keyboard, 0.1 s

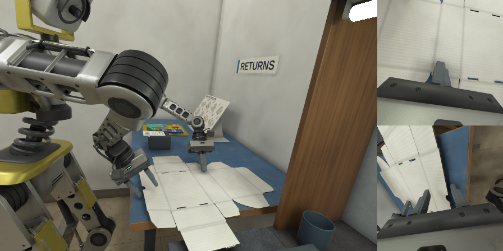R -100 360 533, 51 84 19, -79 54 -29, 50. L 104 376 733, 19 79 -58, -96 2 -29, 0. Base. Camera 1174, 3 25 97, 100 -10 0

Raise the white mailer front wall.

R> d3 f1 w1
